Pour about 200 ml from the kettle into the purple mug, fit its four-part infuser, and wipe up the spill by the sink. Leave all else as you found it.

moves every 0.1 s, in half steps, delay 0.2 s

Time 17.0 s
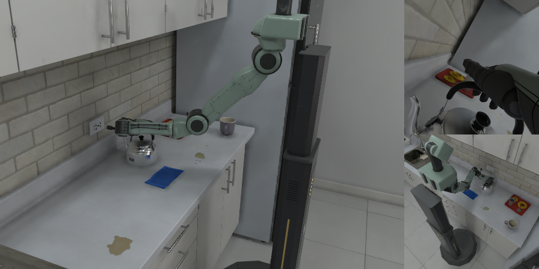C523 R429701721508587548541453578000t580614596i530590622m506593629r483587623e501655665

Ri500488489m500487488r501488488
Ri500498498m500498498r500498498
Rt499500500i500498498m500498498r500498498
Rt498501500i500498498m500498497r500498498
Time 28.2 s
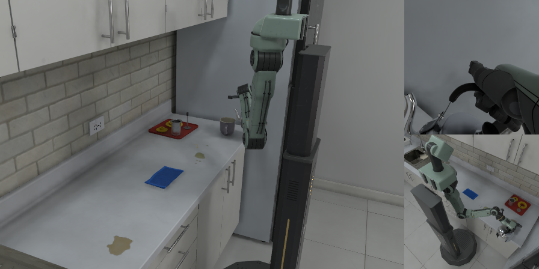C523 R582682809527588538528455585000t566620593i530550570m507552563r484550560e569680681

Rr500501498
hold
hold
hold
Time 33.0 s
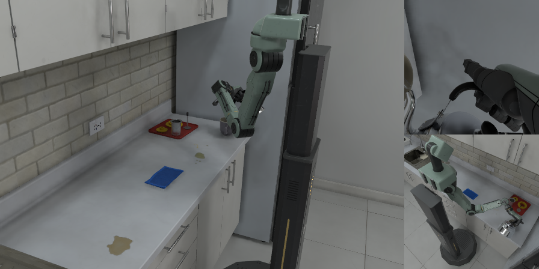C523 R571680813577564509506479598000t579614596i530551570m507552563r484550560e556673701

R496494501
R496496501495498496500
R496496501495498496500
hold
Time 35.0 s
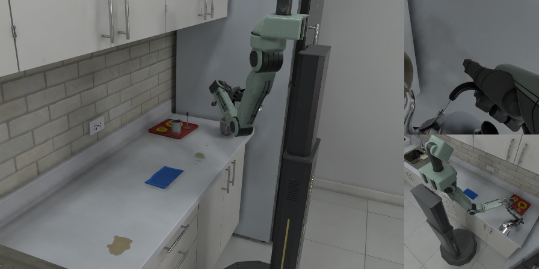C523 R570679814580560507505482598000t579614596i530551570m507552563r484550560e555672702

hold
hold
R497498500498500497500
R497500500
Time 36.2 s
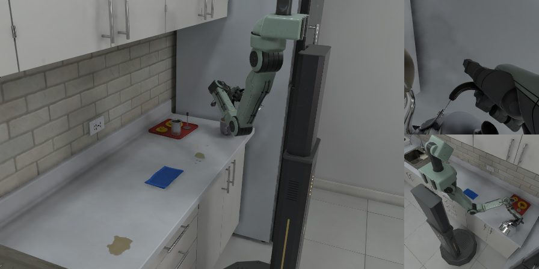C523 R570679814581558506505483598000t579614596i530551570m507552563r484550560e554672703

R498496501
R498496501496500498500
hold
hold
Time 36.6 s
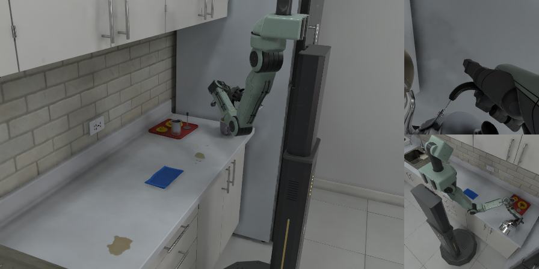C523 R569678814582557506504483598000t579614596i530551570m507552563r484550560e554672703

R499498498499500498500
hold
hold
hold
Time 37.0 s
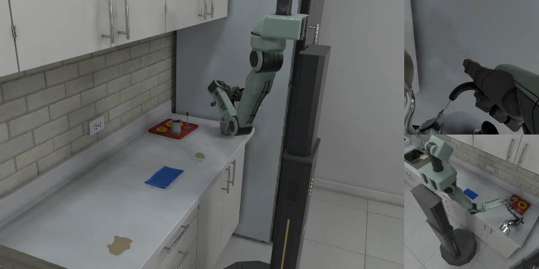C523 R569678814582557506504483598000t579614596i530551570m507552563r484550559e554672703

hold
R499496498
hold
hold
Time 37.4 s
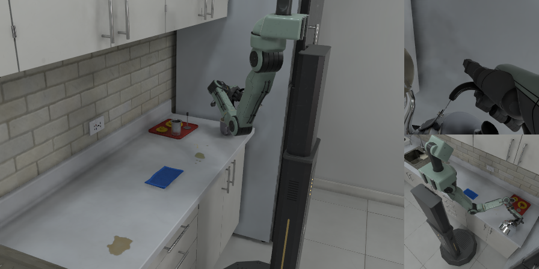C523 R569678814582557506504483598000t579614596i530551570m507552563r484550560e554672703

hold
hold
R500500500497500500500
hold
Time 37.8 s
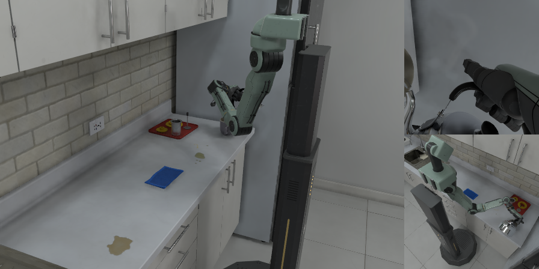C523 R569678814582557506504483598000t579614596i530551570m507552563r484550559e554672703

hold
hold
R500498497498500501500
hold
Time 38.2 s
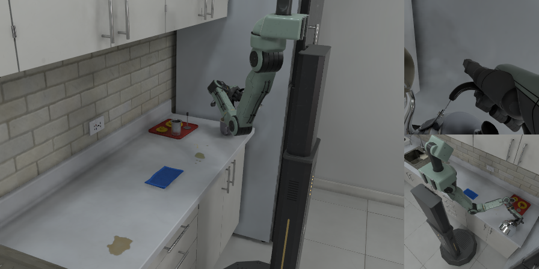C523 R569678814582557506504484599000t579614596i530551570m507552563r484550559e554672704

hold
R500498500
hold
hold
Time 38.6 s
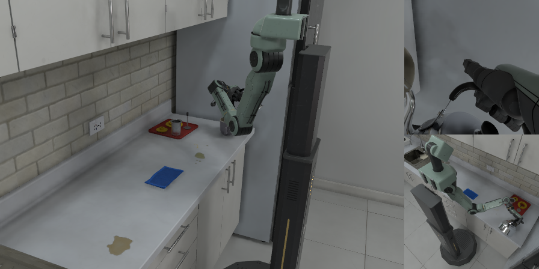C523 R569678814582557506504484599000t579614596i530551570m507552563r484550559e554672703

hold
hold
R497496500499500498500
hold
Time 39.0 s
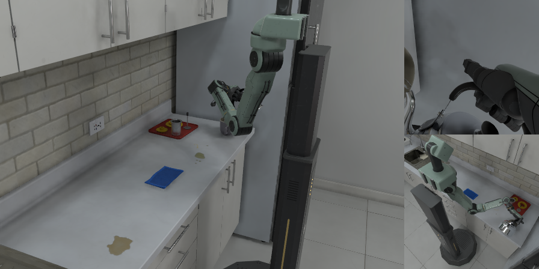C523 R570678814582557506504484599000t579614596i530551570m507552563r484550559e554672704

R497496500499500498500
R497496500498500497500
Rr499501498
hold
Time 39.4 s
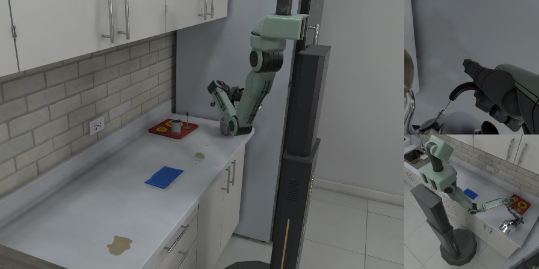C523 R569678814583556506504484599000t579614596i530551570m507552563r484550559e554671704

hold
R505500496502500506500
R511504494505500514500
R517508490511500522500
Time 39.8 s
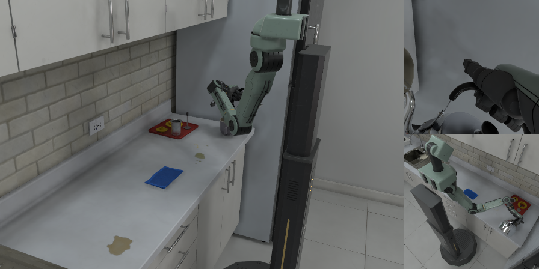C523 R569678814582557506504483598000t579614596i530550569m507552563r484550559e554672703

R522512486516500528500
R524512485517500530500
R522512486517500530500
R519512486515500531500
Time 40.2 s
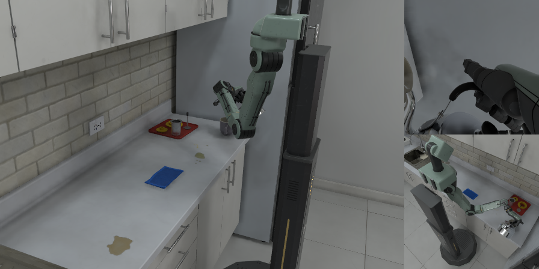C523 R573681812569571514508473596000t579614596i530550569m507552563r484550559e559675697

R520512487515500531500
R520508487517502530500
R520502487517502530500
R519498488515500526500
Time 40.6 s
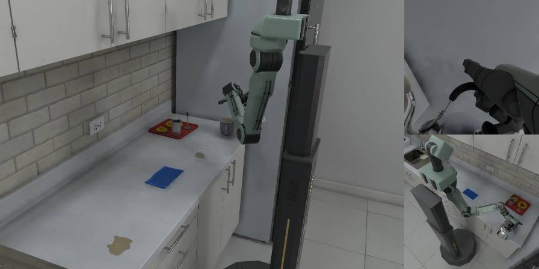C523 R577685810551582524516463591000t579614596i530550569m507552563r484550559e564678689

R514496489511500522500
R510498493509500516500t499501500
R506498495507500512500t498501500
R505498496503500508500
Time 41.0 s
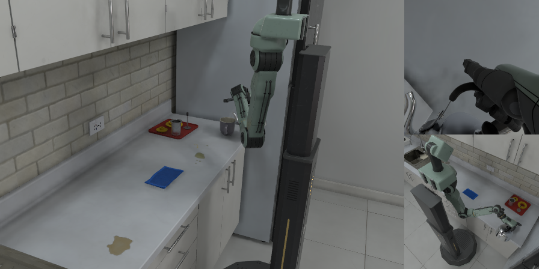C523 R579685808537587533523457587000t579614596i530550569m507552563r484550559e567680683

hold
hold
hold
R499498498498500501500
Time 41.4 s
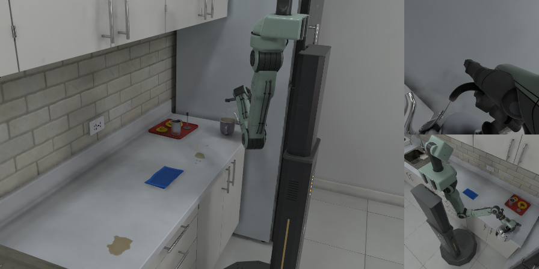C523 R580685808534588535525456586000t577615596i530550570m507552563r484550559e568680681

hold
hold
R500490500
R500482500
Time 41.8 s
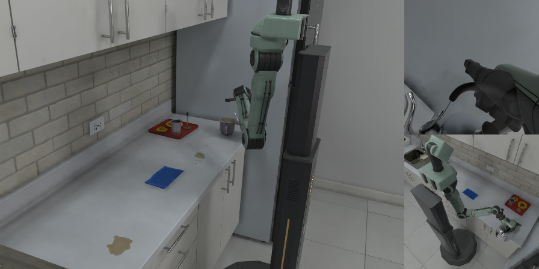C523 R580685808533588535525456587000t577615596i530550570m507552563r484550559e568680681

R497468500
R490456497
R475448496
R454450495500500503500
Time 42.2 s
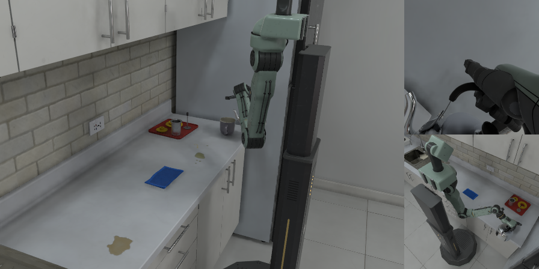C523 R579679808533588535525456586000t577615596i530550570m507552563r484550559e567680684

R432466493
R417488492500500503500t498501499
R408502491501500504500t497501499
R408508491501500504500
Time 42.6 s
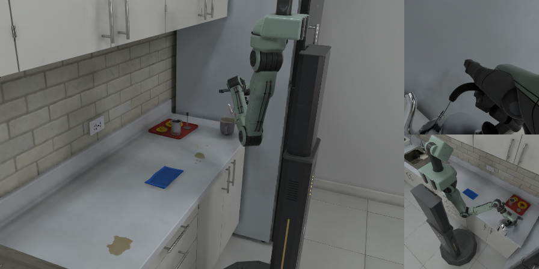C523 R565672807532588536525456586000t577616595i530550570m507552563r484550559e563679687

R410510490501498504500t497501499
R410510490501498504500t496502499
R410510487499500506500t495502499
R411510484499500506500t496502499
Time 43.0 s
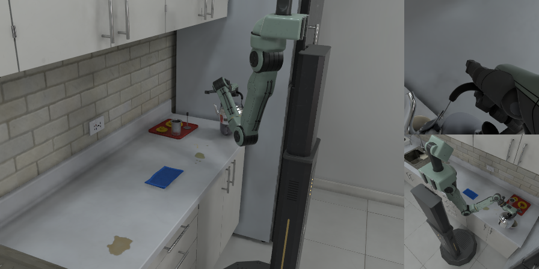C523 R545674805529588538526455585000t572617594i530550570m507552563r484550559e558678688

R411510481501498504500t497501499
R412508478501498504500t498501500
R414510472
R416510470499498506500
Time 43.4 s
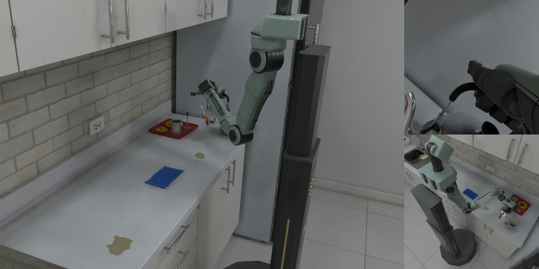C523 R525677801526588539527454585000t568619593i530550570m507552563r484550559e551677688

R415508469t499500500
R415508466501500504500
R417510462501500504500
R420510460501498504500
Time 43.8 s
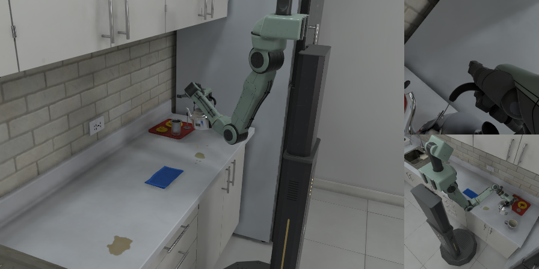C523 R504680793524588541528454584000t567619593i530550570m507552563r484550559e544675688

R421510457499498506500
R421510454
R424508452501500504500
R425510449
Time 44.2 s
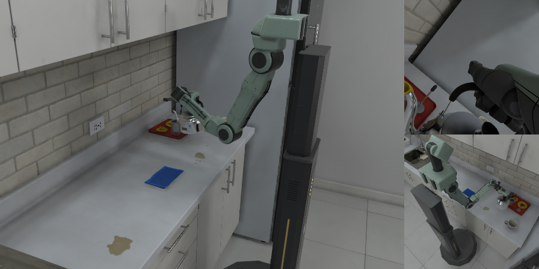C523 R488682785521588542529454584000t567619593i530550570m507552563r484550559e537673686

R425508446499498506500
R428508444499498506500
R431510441r500502498
R433510440500500503500
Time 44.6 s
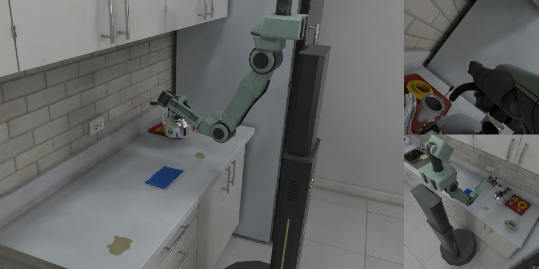C523 R472685773518588543530453583000t567619593i530550570m507552563r484550559e530671683

R436510438499498506500
R437508435499498506500
R439508431500500503500
R440508430501500504500
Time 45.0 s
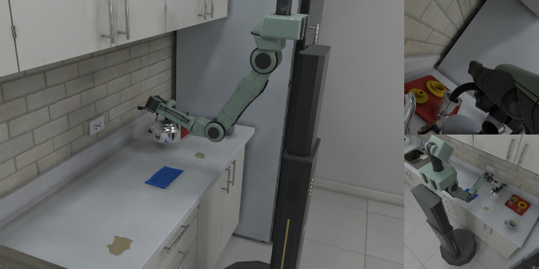C523 R455688758516588545531452582000t567619593i530550569m507552563r484550559e522668679

R443510430
R443508430498498504500
R443508430498498504500
R443508430501498504500
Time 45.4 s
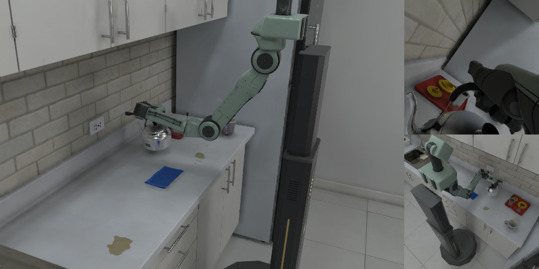C523 R444690745514588546531452582000t567619593i530550570m507552563r484550559e514664674

R449508435
R458510447498500504500
R473518467
R489528486
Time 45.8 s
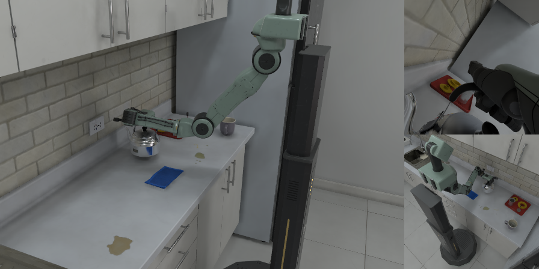C523 R432693731511587548532451581000t567619593i530550570m507552563r484550559e506659668

R499530496
R500524500
R500524500
R500522500
